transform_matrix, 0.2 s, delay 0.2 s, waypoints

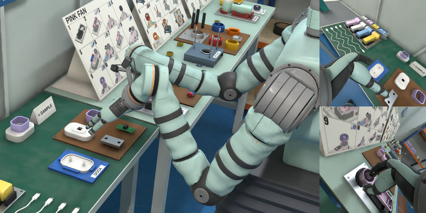R 543 -193 53, 1 -2 -100, 19 -98 2, 35, tips 13 15 104, 20 63 105, 5 63 104. L 485 178 175, 51 -56 -65, -36 -83 43, 81, tips 13 10 103, 18 -89 104, 3 -90 105. Base. Camera -34 1239 897, 29 -82 -50, -92 -38 10
right matrix: 0.982 0.187 0.012 0.543 0.188 -0.982 -0.020 -0.193 0.008 0.022 -1.000 0.053; gripper: 0.035; thumb: 0.013 0.015 0.104; index: 0.020 0.063 0.105; middle: 0.005 0.063 0.104
left matrix: 0.784 -0.356 0.509 0.485 -0.014 -0.829 -0.559 0.178 0.621 0.431 -0.655 0.175; gripper: 0.081; thumb: 0.013 0.010 0.103; index: 0.018 -0.089 0.104; middle: 0.003 -0.090 0.105
base: 0.000 0.000 0.000

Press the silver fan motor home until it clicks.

right matrix: 0.982 0.189 0.002 0.543 0.189 -0.982 0.001 -0.192 0.002 -0.001 -1.000 0.043; gripper: 0.036; index: 0.020 0.065 0.106; middle: 0.005 0.064 0.106
left matrix: 0.782 -0.357 0.510 0.486 -0.014 -0.829 -0.560 0.178 0.623 0.431 -0.653 0.175
